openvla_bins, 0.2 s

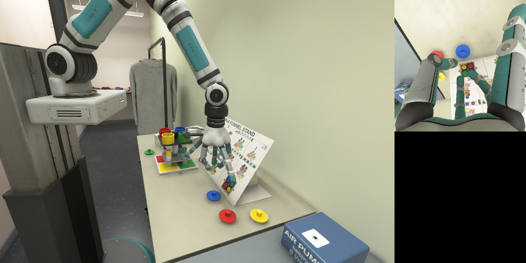R 57 120 650, -2 94 33, 73 -21 65, 32, tips 0 -22 145, 109 -36 133, 14 20 145, -14 20 145, -111 -36 130. Base. Camera 473, 2 -95 -32

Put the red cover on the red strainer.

142 154 106 127 130 129 47 128 129 128 128 128 128 128 127 128 128 126 127 128 128 129 128 128 128
